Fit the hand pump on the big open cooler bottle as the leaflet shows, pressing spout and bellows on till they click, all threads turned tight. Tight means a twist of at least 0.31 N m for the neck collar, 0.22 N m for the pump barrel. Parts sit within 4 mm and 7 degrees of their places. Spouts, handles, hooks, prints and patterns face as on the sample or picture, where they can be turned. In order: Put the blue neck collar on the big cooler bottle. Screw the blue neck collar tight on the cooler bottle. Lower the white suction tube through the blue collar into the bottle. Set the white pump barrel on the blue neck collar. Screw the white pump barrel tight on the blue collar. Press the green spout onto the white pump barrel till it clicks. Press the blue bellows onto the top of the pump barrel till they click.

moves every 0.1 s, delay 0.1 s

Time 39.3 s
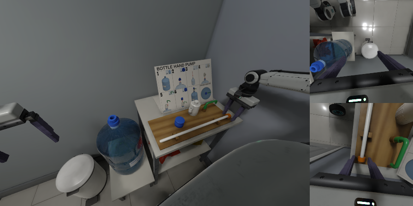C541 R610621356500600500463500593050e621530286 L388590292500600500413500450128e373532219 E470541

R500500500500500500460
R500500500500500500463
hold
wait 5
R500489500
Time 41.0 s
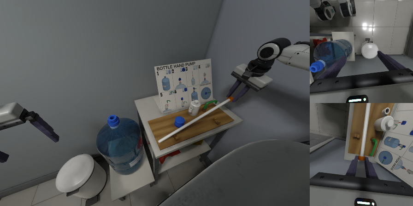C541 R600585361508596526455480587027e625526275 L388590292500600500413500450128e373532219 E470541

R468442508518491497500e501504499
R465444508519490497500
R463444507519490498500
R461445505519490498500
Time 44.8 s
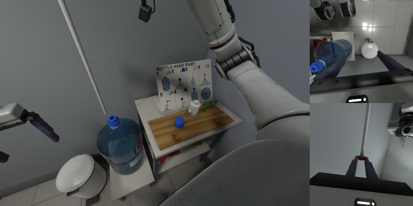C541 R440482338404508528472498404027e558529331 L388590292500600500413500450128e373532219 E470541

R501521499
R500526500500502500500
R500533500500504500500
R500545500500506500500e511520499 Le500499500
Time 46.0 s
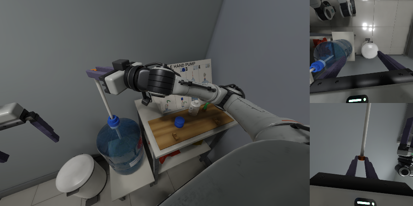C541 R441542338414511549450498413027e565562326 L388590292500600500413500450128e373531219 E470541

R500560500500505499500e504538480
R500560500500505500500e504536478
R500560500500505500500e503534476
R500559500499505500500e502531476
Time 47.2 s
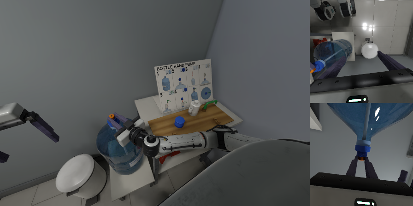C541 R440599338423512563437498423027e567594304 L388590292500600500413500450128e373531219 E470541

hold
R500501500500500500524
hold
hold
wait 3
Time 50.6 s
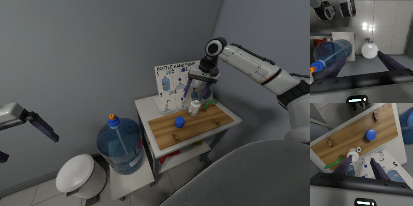C541 R551591366493600505404492527074e605546309 L388590292500600500413500450128e373531219 E470541

R512508503498503496500
R504505501
hold
hold
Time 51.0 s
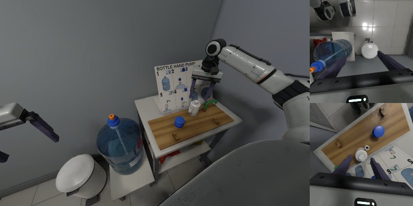C541 R558594367499600500406499533074e603546311 L388590292500600500413500450128e373531219 E470541

R499501500
hold
hold
hold
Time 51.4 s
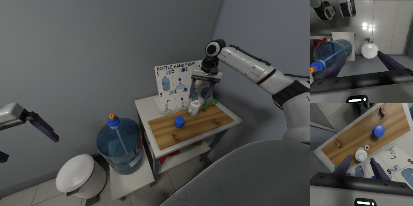C541 R558594368500600500406500533074e603547311 L388590292500600500413500450128e373531219 E470541

R500509500
R500519500
R501528500
R500532500
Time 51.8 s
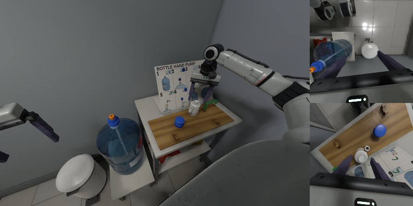C541 R558600368500600500406500533074e604547310 L388590292500600500413500450128e373531219 E470541

R500528500
R500519500
R500510500
hold
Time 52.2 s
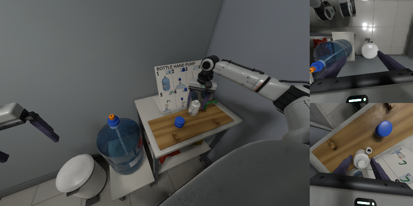C541 R558610367500600500406500533074e605549309 L388590292500600500413500450128e373531219 E470541

hold
R500499500500500500477
hold
hold
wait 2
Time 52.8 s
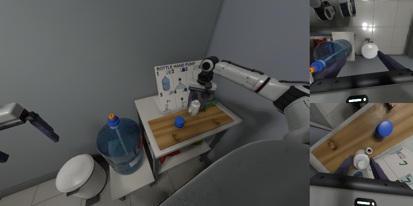C541 R558611367500600500406500533058e605549309 L388590292500600500413500450128e373531219 E470541

hold
hold
R500500500500500500492
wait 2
R499491500500496500500
R497481499500490500500
R491473497500479500500
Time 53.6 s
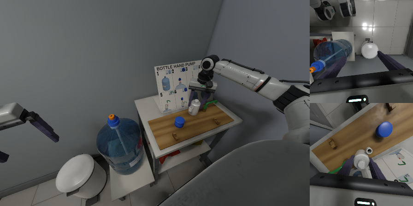C541 R558608367500600500404500529057e605549309 L388590292500600500413500450128e373531219 E470541

R482471496500469500500e491497509
R470476493500464499500e484501514
R460483490500462499500e479504517
R454488488500462500500
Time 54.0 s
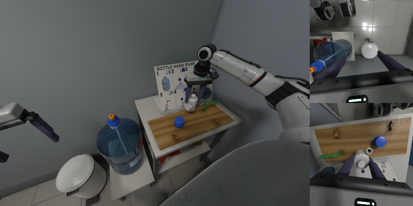C541 R548597365500600500402500481057e600548313 L388590292500600500413500450128e373531219 E470541

R451491488500462501500e474501518
R449492488500462500500e472492519
R449492488500462500500e470487519
R450492487500462501500e470486517
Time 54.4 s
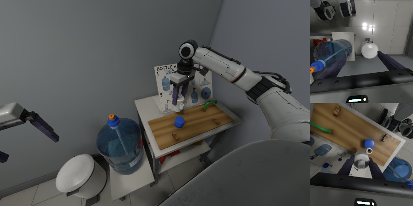C541 R526593360501600500429501430057e589548321 L388590292500600500413500450128e373531219 E470541

R450492487499461501500e467485516
R450491488500461500500e463486515
R449491488500462500500e463487512
R450492487500462501500e461490510
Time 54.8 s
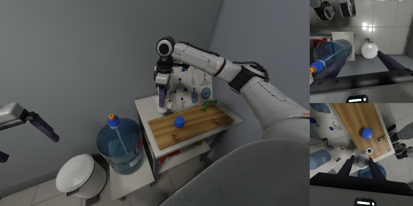C541 R504589354501600500481500402057e574542328 L388590292500600500413500450128e373531219 E470541

R450492487500462501500e459488508
R450492488500462500500e457485505 Le500502500
R449491488500461501500e456486502
R450492487500461501500
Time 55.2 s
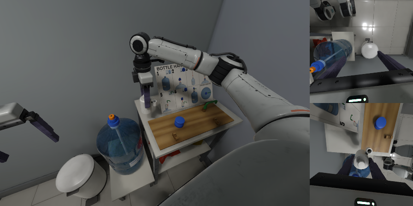C541 R481586348501600500538499408057e555536332 L388590292500600500413500450128e373531219 E470541

R450492487500462501500
R449491488501462501500
R450491488501462501500
R452493488501463501500
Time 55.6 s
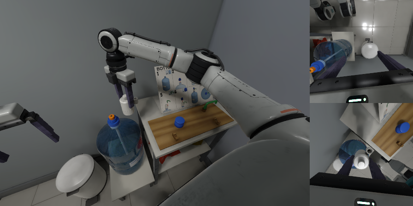C541 R459582343500600500583499445057e533533330 L388590292500600500413500450128e373532219 E470541

R455495489501465501500
R465499492500473500500
R477503495500482500500
R489504498501491501500
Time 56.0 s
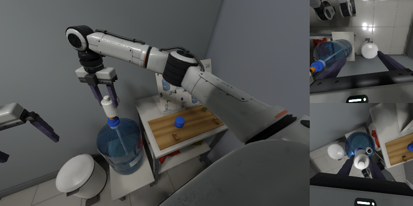C541 R442581338501600499599499488057e514530322 L388590292500600500413500450128e373532219 E470541

R497503500
hold
R501501500
hold
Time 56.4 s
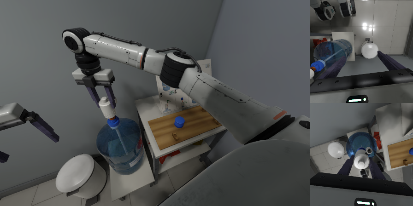C541 R440582338500600500600500493057e511530321 L388590292500600500413500450128e373532219 E470541

hold
R500507500
R500514500
R501517500e502506502
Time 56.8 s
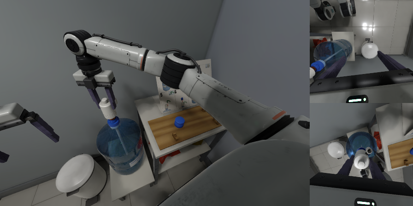C541 R440584338500600500600500493057e512531321 L388590292500600500413500450128e373532219 E470541

R500515500e504504502
R500512500
R500509500
R500507500
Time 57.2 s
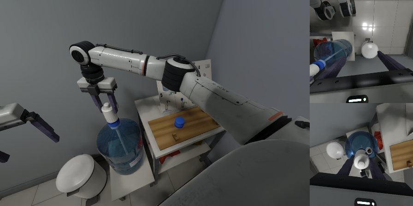C541 R440591338500600500600500493057e513534322 L388590292500600500413500450128e372532219 E470541

hold
hold
hold
R500502500500523500500
R500502500500545500500
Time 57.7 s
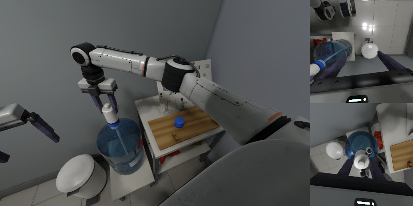C541 R440592338500600500600500492057e513535322 L388590292500600500413500450128e373532219 E470541

R500502500500552500500
R500502500500553500500e501500500
R500502500500554500500
R500502500500554500500
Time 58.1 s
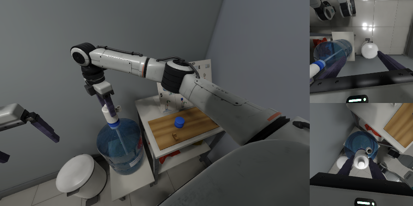C541 R440592338500600500569500428057e513535322 L388590292500600500413500450128e373532219 E470541

R500502500500554500500
R500502500500553500500
R500501500500553500500e500500500 Le500500499
R500501500500554500500
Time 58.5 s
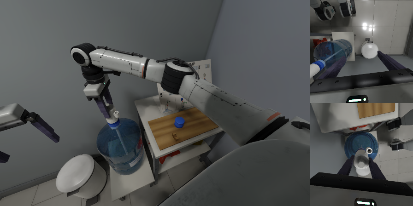C541 R440592338500600500495500400057e512537322 L388590292500600500413500450128e373532219 E470541

R500501500500554500500
R500501500500553500500
R500501500500553500500e500501500
R500501500500553500500
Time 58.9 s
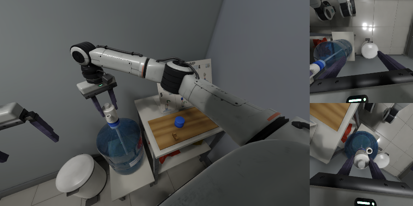C541 R440591338500600500424500435057e512536322 L388590292500600500413500450128e373531219 E470541

R500501500500553500500
R500501500500553500500e501501501
R500501500500553500500
R500501500500552500500
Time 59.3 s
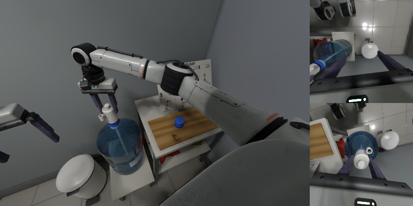C541 R440592338500600500401500510057e512537322 L388590292500600500413500450128e373531219 E470541

R500501500500552500500
R500501500500553500500e500499501
R500501500500553500500
R500501500500549500513
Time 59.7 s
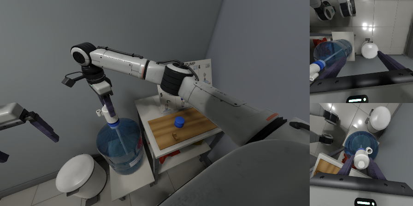C541 R440591338500600500438500579057e512537322 L388590292500600500413500450128e373531219 E470541

R500501500500531500500
R500500500500511500500
hold
hold
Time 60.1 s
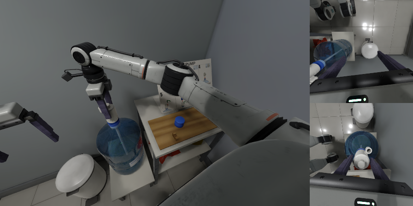C541 R440592338500600500482500598070e512538322 L388589292500600500413500450128e373531219 E470541

hold
R500489500
R500479500500496500500
R500483499500478500500
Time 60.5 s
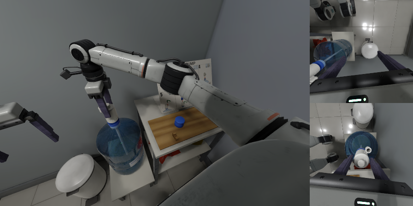C541 R440588338500600500481500598070e512537322 L388589292500600500413500450128e373531219 E470541

R499495499500458500500
R500500500500449500500
R500500501500447500500e500497500
R500500500500447500500
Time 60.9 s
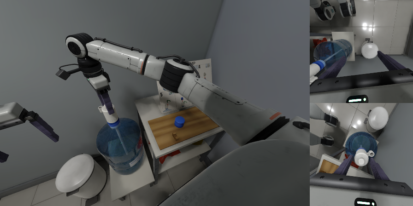C541 R440585338500600500427500568070e512535321 L388589292500600500413500450128e373531219 E470541

R500500500500448500500
R500500500500448500500e500496501
R500501500500447500500 Le500498501
R500501500500447500500
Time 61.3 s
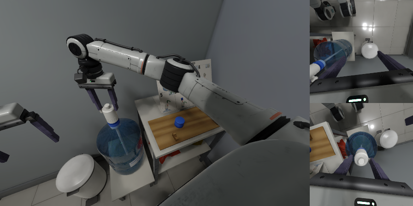C541 R440587338500600500400500495070e512535321 L388591292500600500413500450128e373532219 E470541

R500501500500448499500e500497499
R500498500500448500500
R500499500500447500500
R500501501500447500500
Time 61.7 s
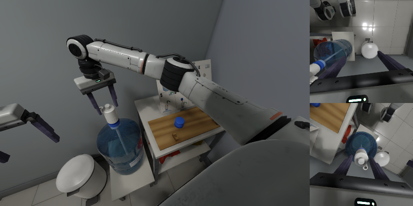C541 R440587338500600500434500425070e512534322 L388591292500600500413500450128e372532219 E470541

R500500500500447500500
R501500500500447500500
R500500500500448500500e502496500
R500500500500448500500
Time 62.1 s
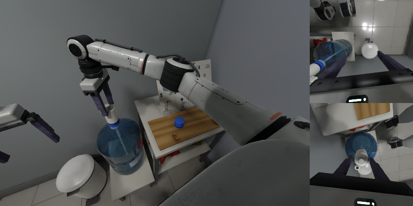C541 R440587338500600500509500400070e512534321 L388591292500600500413500450128e373532219 E470541

R500499500500447500500
R500500500500447500500
R500501500500448501500
R500501500500448501500
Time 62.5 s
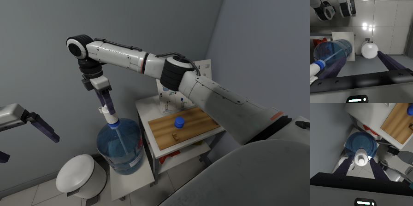C541 R440586338500600500578500437070e512533321 L388591292500600500413500450128e373532219 E470541

R500500500500447500500e502496500
R499500500500447500500
R499499500500451500500
R500500500500470500500
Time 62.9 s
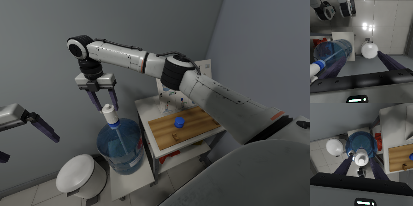C541 R440587338500600500599500512070e512532322 L388591292500600500413500450128e373532219 E470541

R500500500501490500500
hold
R500500500500500500481
hold
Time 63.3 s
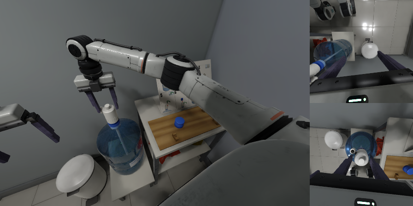C541 R440587338500600500596500529070e512533321 L388591292500600500413500450128e373532219 E470541

hold
hold
hold
hold
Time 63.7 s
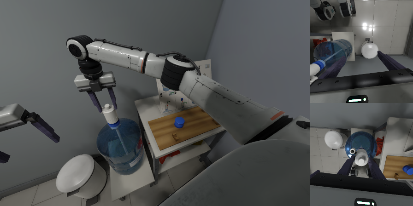C541 R440587338500600500596500529057e512533321 L388591292500600500413500450128e373532219 E470541

hold
R500500500500500500492
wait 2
R500500500500522500500
R500500500500545500500
R500500500500552500500e501498500
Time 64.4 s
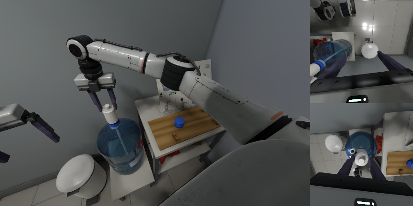C541 R440587338500600500600500506057e512533322 L388591292500600500413500450128e373532219 E470541

R500500500500552500500
R500500500500553500500
R500500500500553500500
R500500500500553500500
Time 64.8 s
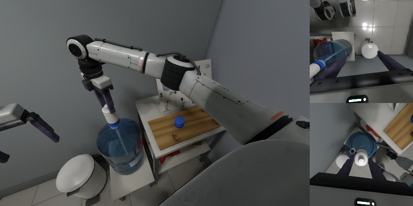C541 R440587338500600500574500432057e512533321 L388590292500600500413500450128e373531219 E470541

R500500500500552500500e501499500
R500500500500552500500
R500501500500553500500
R500501500500553500500
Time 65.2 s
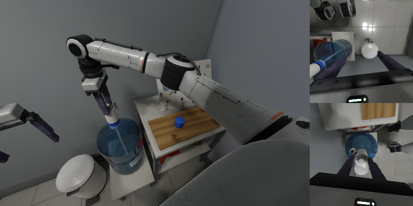C541 R440586338500600500503500400057e512533321 L388590292500600500413500450128e373531219 E470541

R500501500500552500500
R500501500500552500500e499500500
R500501500500553500500
R500501500500553500500
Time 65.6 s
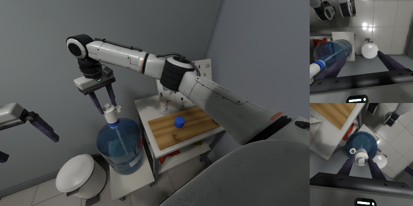C541 R440586338500600500430500428057e512533321 L388590292500600500413500450128e373531219 E470541

R500501500500553500500
R500501500500552500500e499500500
R500501499500552500500
R500501500500553500500
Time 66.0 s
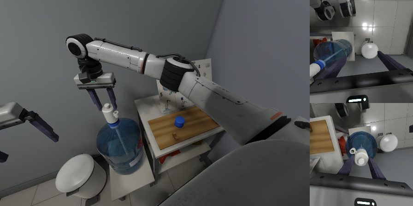C541 R440586338500600500400500501057e512533321 L388589292500600500413500450128e373531219 E470541

R500501500500553500500
R500501499500552500500e500501500
R500501500500552500500
R500501500500553500500
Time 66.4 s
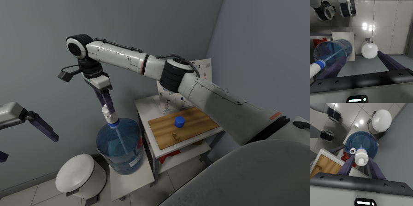C541 R440586338500600500431500572057e512535321 L388589292500600500413500450128e373531219 E470541

R500501500500549500513e501501500
R500501500500530500500
R500501500500511500500
hold
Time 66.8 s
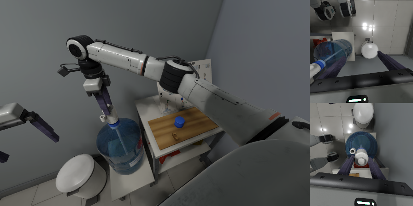C541 R440587338500600500481500598058e511535321 L388590292500600500413500450128e373531219 E470541

R500500500
hold
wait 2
R500500500500477500500
R500500500500455500500
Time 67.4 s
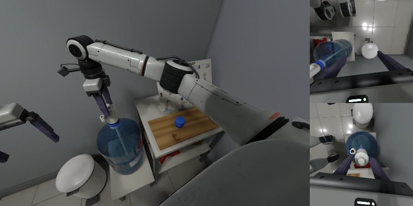C541 R440587338500600500482500598070e512536321 L388590292500600500413500450128e373531219 E470541

R500500500500448500500
R500500500500448500500
R500500500500447500500e501494501
R500500500500447500500 Le500501500
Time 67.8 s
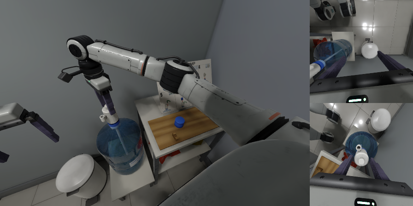C541 R440587338500600500421500561070e512536321 L388590292500600500413500450128e373531219 E470541

R500500500500448500500
R500500500500448499500
R499498500500447500500e499494500
R500500500500447500500 Le500500500
